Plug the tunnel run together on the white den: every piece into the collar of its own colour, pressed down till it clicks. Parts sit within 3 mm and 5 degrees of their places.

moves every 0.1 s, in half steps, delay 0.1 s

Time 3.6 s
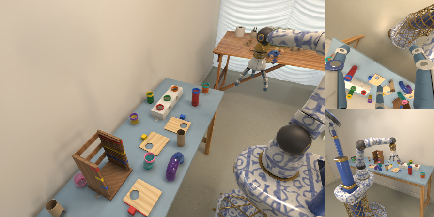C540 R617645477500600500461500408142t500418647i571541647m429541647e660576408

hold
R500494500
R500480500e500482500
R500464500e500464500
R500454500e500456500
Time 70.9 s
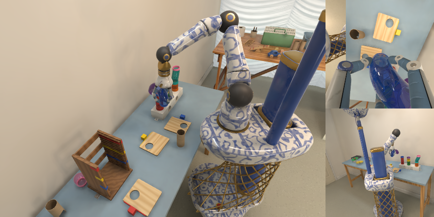C540 R497657463496600492434504575044t500473646i527515646m472517646e573568487

R493478541494536500500
R493480541494536500500
R493480543493538498500
R494480545493538498500
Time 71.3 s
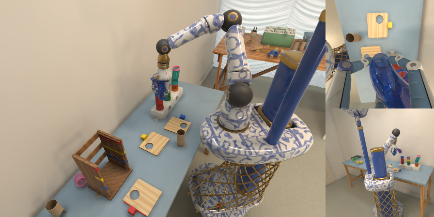C540 R495652472494599488457508590044t500473646i527515646m472517646e577567486

R494482545493536498500i478490491
R494486547491536498500e505508509
R495488549491536498500e503510512
R494492553493536496500e499510511
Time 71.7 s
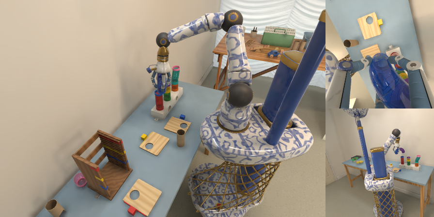C540 R494649482492598484484515598044t500473646i527516646m472517646e578567487

R492496554493536496500
R492504556491536496500
R491510558491536496500
R490520556493536496500
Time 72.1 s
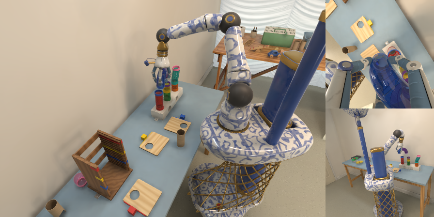C540 R492648494490597479512522597044t500473646i527516646m472517646e577570490

R491532552493534496500
R493536537495522497500
R495532520
R498522507502502499500
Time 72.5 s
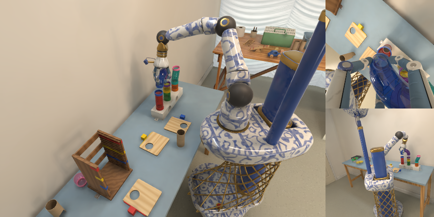C540 R491655503488596476532526591044t500473646i527516646m472517646e574576494

R501512502
hold
R500500500
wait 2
R500500500
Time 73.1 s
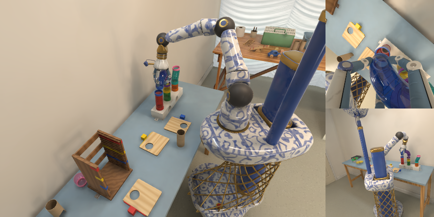C540 R491658504488597477532525591044t500473646i527516646m472517646e573577495

hold
Rt500514495i477490490
hold
R499500498
R495506497
R490512494501502498500
R490516494501504498500
R490518494
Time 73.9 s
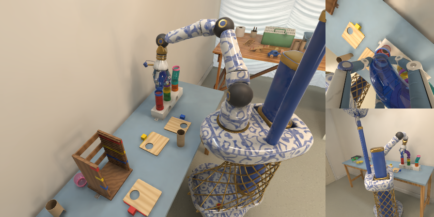C540 R490659503489597478533525591044t500473646i526516646m472517646e572577496

R495518497
R498518499
R500518500
R500518500
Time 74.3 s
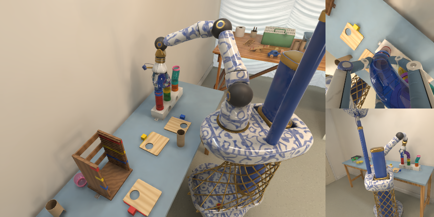C540 R488663503489597478534525591044t500473646i526516646m472517646e570579496

R500516500
R500514500
R500510500
Rm523490491
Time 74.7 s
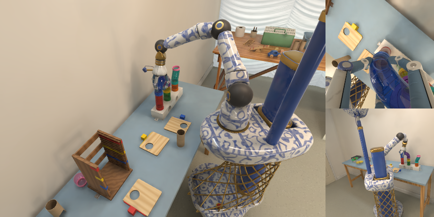C540 R488667503489597478534525591044t500473646i526516646m472517646e570580497

R500506500499500498500
hold
hold
R499502498t500511496i483493494m517492494
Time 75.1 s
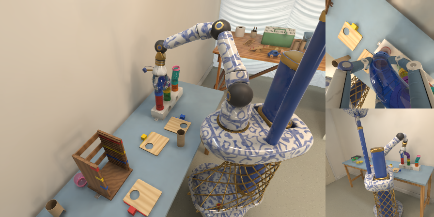C540 R488667503489597478534524591044t500473646i526515646m472517646e569580497

R499500498t500504499i494497499m506497499
Rt500499500i501500500m499500500
R500500500t500498500i501500500m499500500
Rt500498500i501501500m499501500
R502500499t500498500i501501500m499501500
R506500498499500502500t500493500i504503500m496503500
R508498498t500487500i511506500m490505500
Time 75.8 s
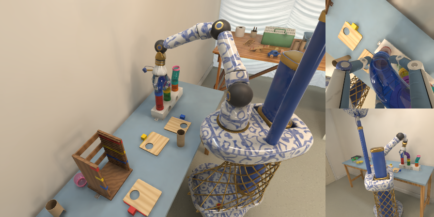C540 R488667503489597478534524591049t500470646i529517647m470518646e569580497

R506484500502500499500t500487500i512507499
R503466503505500496500i507504500m495502500
R505438509512502492500i502501500
R509422518516500491500i499499500
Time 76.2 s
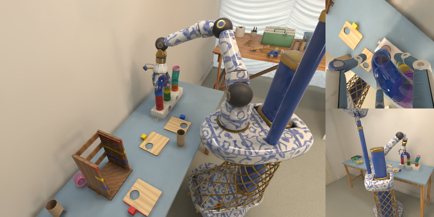C540 R490662503490598480534522591073t500457646i540523646m461522646e571578496

R515436533514500492500
R519462547511500493500
R520474552507500496500
R521478554507500496500
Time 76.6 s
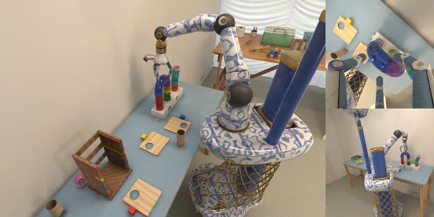C540 R493650510495599489535512593073t500456646i539522646m461522646e571572490

R525486562509500494500
R523500562509500494500
R515512539507500496500
R506518513
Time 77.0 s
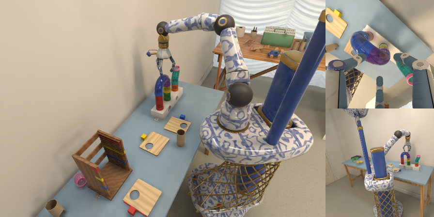C540 R498648524498600495536505593073t500456646i539522646m462522646e571573492

R502522499
R500528500
R501532502
R501532502
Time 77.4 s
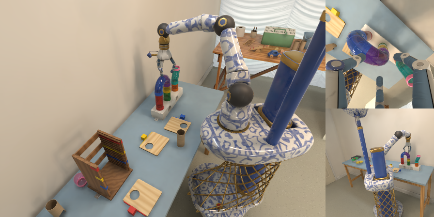C540 R498650524498600495536506593073t500455645i539522646m462522646e572574493

R501532502t500501502
Rt500501503
hold
hold
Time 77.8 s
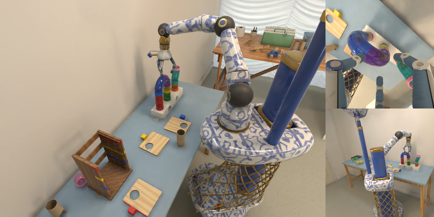C540 R498650524497600492536509593073t500455645i539522646m462522646e572575494

R500532500t500501503
R500536500t500502503
hold
hold
R501518502t500501503
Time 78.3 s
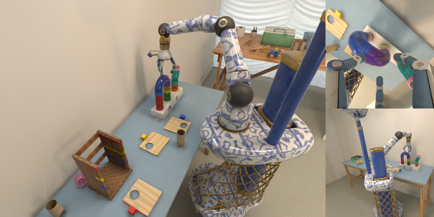C540 R498650524496600491536510593073t500456646i539522646m462522646e572576494

R501498502t500500503
R498478499513496494500
R494458491511492495500t500501501
R475448469509484495500t500500499
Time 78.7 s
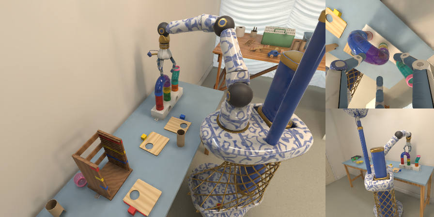C540 R499649525498600493536507593073t500455648i539522646m462522646e572574493

R452452447507476494500t500499498
R437468430506470492500
R434484425506468492500
R435496422506466492500
